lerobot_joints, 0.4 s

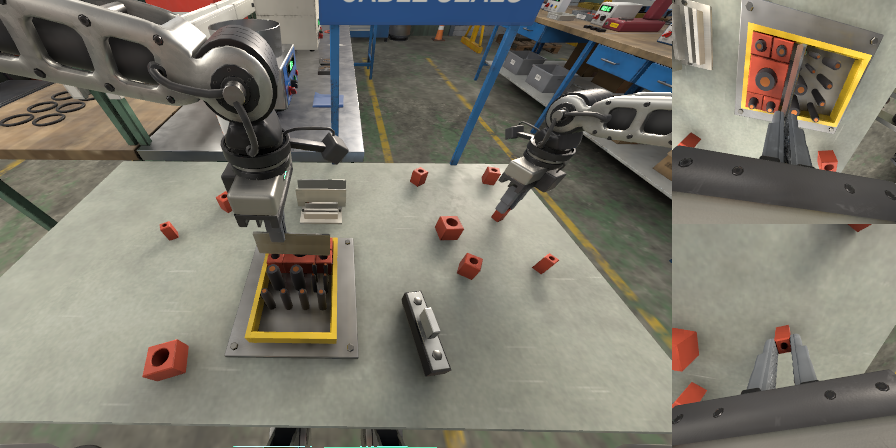R joints 104 54 -122 76 -76 72 -8, 503 -388 46, 0 0 -100, 43 -90 0, 17. L joints 119 30 -111 119 -71 76 -9, 346 88 144, 0 3 -100, -100 2 0, 3. Torso joints 410. Base. Head 0 49. Camera 118 0 420, 66 0 -75, 0 -100 0
{"right_j1.pos": 104.0, "right_j2.pos": 54.2, "right_j3.pos": -122.1, "right_j4.pos": 76.2, "right_j5.pos": -76.4, "right_j6.pos": 72.2, "right_j7.pos": -8.1, "right_grip.pos": 16, "left_j1.pos": 118.7, "left_j2.pos": 30.0, "left_j3.pos": -110.6, "left_j4.pos": 119.1, "left_j5.pos": -70.6, "left_j6.pos": 75.9, "left_j7.pos": -9.0, "left_grip.pos": 3, "t1.pos": 409.7, "forward.pos": 0.0, "left.pos": 0.0, "turn_left.pos": 0.0, "pan.pos": 0.1, "tilt.pos": 48.7}

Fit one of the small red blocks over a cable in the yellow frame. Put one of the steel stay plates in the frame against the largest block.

{"right_j1.pos": 104.0, "right_j2.pos": 54.2, "right_j3.pos": -122.1, "right_j4.pos": 76.3, "right_j5.pos": -76.4, "right_j6.pos": 72.2, "right_j7.pos": -8.1, "right_grip.pos": 8, "left_j1.pos": 117.1, "left_j2.pos": 29.2, "left_j3.pos": -112.1, "left_j4.pos": 119.8, "left_j5.pos": -73.4, "left_j6.pos": 74.3, "left_j7.pos": -7.0, "left_grip.pos": 0, "t1.pos": 409.7, "forward.pos": -0.2, "left.pos": 0.0, "turn_left.pos": 0.0, "pan.pos": 0.1, "tilt.pos": 48.7}
